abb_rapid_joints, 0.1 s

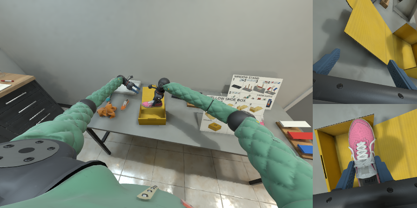R joints 66 5 -81 80 -101 74 -41, 735 288 948, -14 36 -92, 93 36 0, 42. L joints 46 44 -38 47 -67 85 -75, 902 531 888, 12 -83 -55, -89 -33 31, 105. Torso joints 815. Base. Head 21 45. Camera 143 37 1577, 66 25 -71, 36 -93 0
T_ROB_R: MoveAbsJ [65.7,5.4,-80.8,79.9,-100.9,74.1,-40.7], vmax, fine, tool0;
T_ROB_R: g_MoveTo 41.7;
T_ROB_L: MoveAbsJ [46.2,43.6,-37.9,47.2,-67.1,85.4,-75.3], vmax, fine, tool0;
T_ROB_L: g_MoveTo 104.6;
Set_torso [815.4];
Set_base [0.0,0.0,0.0];
Set_head [20.9,44.5];

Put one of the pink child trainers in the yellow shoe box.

T_ROB_R: MoveAbsJ [65.3,5.3,-81.0,79.3,-101.1,73.7,-41.1], vmax, fine, tool0;
T_ROB_R: g_MoveTo 32.5;
T_ROB_L: MoveAbsJ [46.2,43.5,-37.9,47.1,-67.1,85.4,-75.3], vmax, fine, tool0;
Set_head [20.8,44.5];
